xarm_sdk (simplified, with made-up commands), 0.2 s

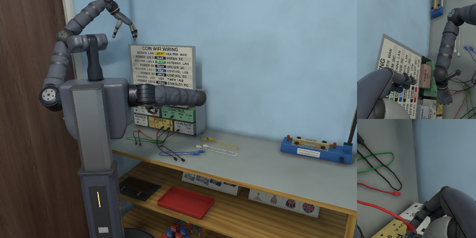R 586 -219 936, 58 -19 -79, 10 98 -16, 0, tips 17 36 124, 17 57 125, 6 45 63, -10 43 56, -22 42 51. L 423 -93 1450, 15 16 -97, -13 98 15, 96, tips 15 12 123, 21 -106 124, 4 -106 125, -13 -107 122, -28 -104 102. Base. Camera -1350 -373 1599, 94 -1 -35, -2 -100 -3
right.set_servo_cartesian([586.1, -218.7, 935.9, -168.9, 36.3, -179.4])
right.set_gripper_position(0)
right.move_thumb(17.0, 36.1, 123.7)
right.move_index(16.8, 56.9, 125.4)
right.move_middle(6.5, 45.1, 62.7)
right.move_ring(-9.9, 42.9, 55.8)
right.move_little(-21.7, 41.6, 50.9)
left.set_servo_cartesian([423.3, -93.1, 1450.0, 171.5, 9.9, -174.1])
left.set_gripper_position(850)
left.move_thumb(15.1, 12.0, 123.1)
left.move_index(21.1, -105.7, 124.2)
left.move_middle(4.0, -106.2, 125.3)
left.move_ring(-12.5, -106.9, 121.6)
left.move_little(-28.1, -104.4, 102.2)
base.move(0.0, 0.0, 0.0)

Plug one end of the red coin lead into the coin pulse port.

right.set_servo_cartesian([556.1, -266.0, 942.5, -164.6, 34.8, -181.4])
right.move_thumb(19.3, 60.7, 113.0)
right.move_index(20.8, 30.5, 112.5)
right.move_middle(6.5, 45.1, 62.6)
right.move_ring(-10.0, 42.4, 56.0)
right.move_little(-21.0, 40.7, 51.5)
left.set_servo_cartesian([423.2, -93.2, 1450.2, 171.5, 9.9, -174.1])
left.move_thumb(15.0, 12.0, 123.1)
left.move_index(21.1, -105.6, 124.2)
base.move(-0.1, 0.0, 0.0)
